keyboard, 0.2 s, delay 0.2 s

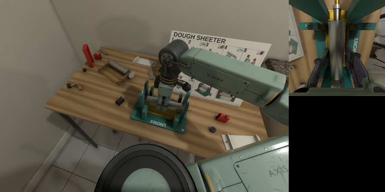R 85 459 323, -1 100 0, -30 0 -96, 47. Base. Head 2 52. Camera 1340, 0 79 62, 100 0 0

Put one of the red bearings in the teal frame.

> r11 z5
